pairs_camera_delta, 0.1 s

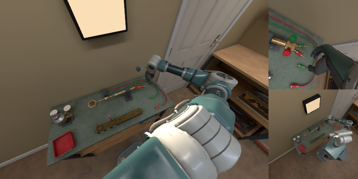R 122 -63 742, 15 79 59, -13 -57 81, 32, tips 15 24 124, 24 70 125, 6 71 126, -10 40 66, -21 39 59. Base. Head -35 55. Camera 751, 0 -57 -82

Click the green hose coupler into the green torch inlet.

position x=+35 y=+34 z=+15 rotation rx=+6.5 ry=-1.2 rz=+2.7 grip=+1 thumb thumb_x=+0 thumb_y=+0 thumb_z=+0 index index_x=+0 index_y=+1 index_z=+0 middle middle_x=+0 middle_y=+0 middle_z=+0 ring ring_x=+0 ring_y=+0 ring_z=+0 little little_x=+0 little_y=+0 little_z=+0 | base forward=+0 left=+0 turn_left=+0.0
